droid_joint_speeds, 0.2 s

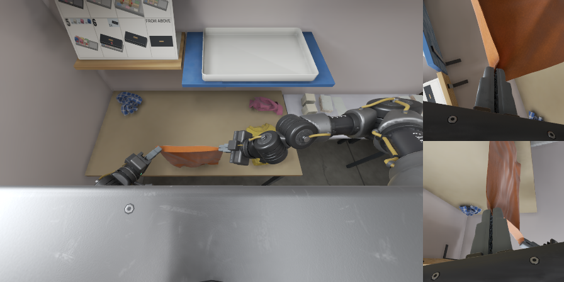R joints 60 36 -100 133 -30 -49 63, 360 -43 1043, 30 60 -74, -95 18 -25, 2. L joints -33 12 12 134 -40 -23 90, 353 208 1040, 80 -47 -39, -12 51 -85, 2. Torso joints 942. Base. Head 0 64. Camera 112 0 1616, 44 0 -90, 0 -100 0

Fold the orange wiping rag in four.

[0.00, 0.00, 0.00, 0.00, 0.00, 0.00, 0.00, 1.00, 0.00, 0.00, 0.00, 0.00, 0.00, 0.00, 0.00, 1.00, 0.000, 0.000, 0.000, 0.00, 0.00, 0.00]
